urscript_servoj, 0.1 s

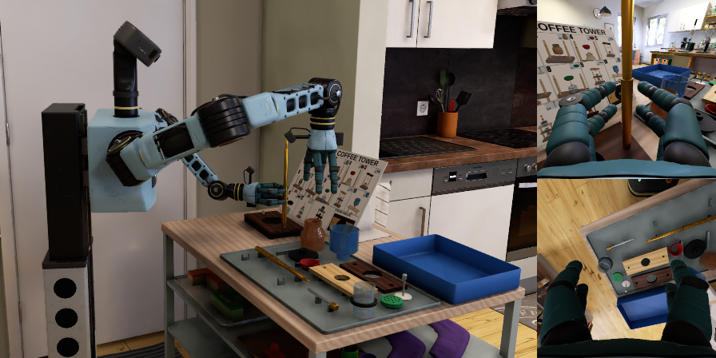R joints 123 40 -109 80 114 -97 -53, 524 -231 1141, 0 0 -100, 0 100 0, 112, tips 19 -66 131, 19 66 131, -19 66 131, -19 -66 131. L joints 80 79 -125 108 -84 -44 -109, 545 311 964, 94 -34 1, -34 -94 -1, 27, tips 19 22 131, 19 -22 131, -19 -21 131, -19 22 130. Torso joints 711. Base. Camera 126 -1712 1509, 17 96 -23, 98 -17 3
servoj([2.1412, 0.6987, -1.9049, 1.3915, 1.9821, -1.6959, -0.9252]) # right
rq_move(0) # right
set_thumb([0.019, -0.066, 0.131]) # right
set_index([0.019, 0.066, 0.131]) # right
set_middle([-0.019, 0.066, 0.131]) # right
set_ring([-0.019, -0.066, 0.131]) # right
servoj([1.4019, 1.3755, -2.1826, 1.8885, -1.4696, -0.7727, -1.9047]) # left
rq_move(193) # left
set_thumb([0.019, 0.022, 0.131]) # left
set_index([0.019, -0.022, 0.131]) # left
set_middle([-0.019, -0.021, 0.131]) # left
set_ring([-0.019, 0.022, 0.130]) # left
set_torso([0.711])
set_base([0.000, 0.000, 0.0000])

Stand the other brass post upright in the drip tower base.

servoj([2.1423, 0.7000, -1.9047, 1.3941, 1.9822, -1.6960, -0.9238]) # right
servoj([1.4038, 1.4464, -2.1886, 1.9418, -1.5136, -0.7629, -1.8990]) # left
set_thumb([0.019, 0.021, 0.131]) # left
set_index([0.019, -0.021, 0.131]) # left
set_base([0.000, 0.000, 0.0001])
